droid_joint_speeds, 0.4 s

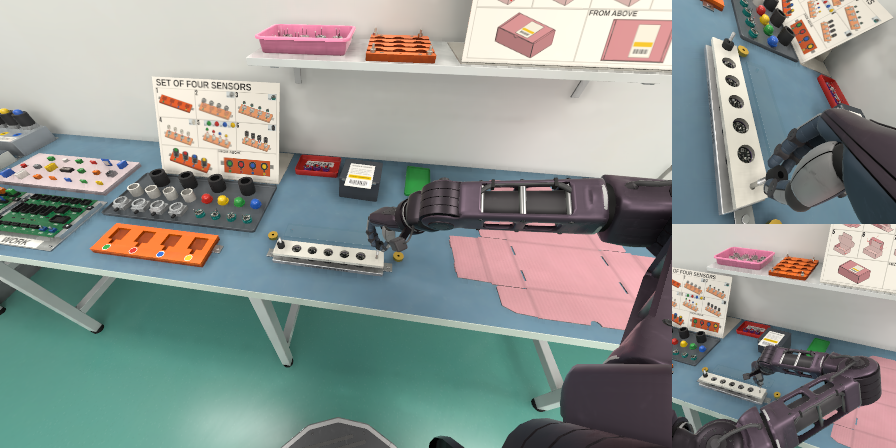R joints 106 65 -120 124 59 -45 48, 463 -186 87, 0 0 -100, 91 41 0, 10, tips 13 26 104, 20 47 105, 5 51 105, -8 35 48, -18 35 43. Torso joints 602. Base. Head -12 46. Camera 129 -19 524, 68 -14 -72, -21 -98 0

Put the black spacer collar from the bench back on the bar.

[-0.09, -0.01, 0.00, 0.01, -0.15, 0.03, 0.09, 1.00, 0.000, 0.000, 0.000, 0.000, 0.000, 0.000, 0.000, 0.000, 0.000, 0.000, 0.000, 0.000, 0.000, 0.000, 0.000, 0.000, 0.000, 0.000, 0.000, 0.00, 0.00]
